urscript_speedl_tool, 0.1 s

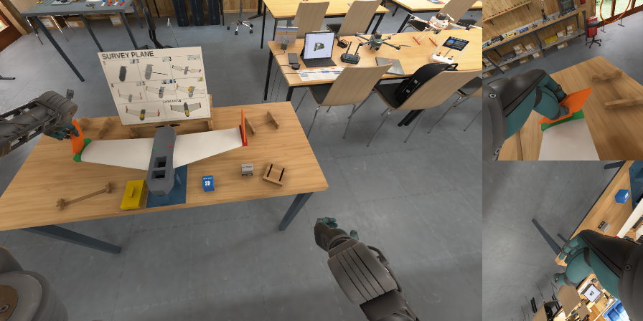R 284 527 127, 78 48 41, -62 69 38, 33, tips 15 23 124, 21 71 126, 4 71 126, -12 71 121. L -700 557 522, -6 96 27, 98 1 18, 1, tips 15 -37 124, 24 -52 125, 6 -53 125, -10 -43 56. Base. Head 31 55. Camera 719, 0 82 57, 100 0 0

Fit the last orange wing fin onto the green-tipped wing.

speedl(in_tool([0.000, 0.000, 0.000, 0.00, 0.00, 0.00]), a=5) # right
rq_move(166) # right
set_thumb([0.000, 0.000, 0.000]) # right
set_index([0.000, 0.000, 0.000]) # right
set_middle([0.000, 0.000, 0.000]) # right
set_ring([0.000, 0.000, 0.000]) # right
speedl(in_tool([0.000, 0.000, 0.000, 0.00, 0.00, 0.00]), a=5) # left
rq_move(255) # left
set_thumb([0.000, 0.000, 0.000]) # left
set_index([0.000, 0.000, 0.000]) # left
set_middle([0.000, 0.000, 0.000]) # left
set_ring([0.000, 0.000, 0.000]) # left
set_base([0.000, 0.000, 0.00])
set_head([0.00, 0.00])
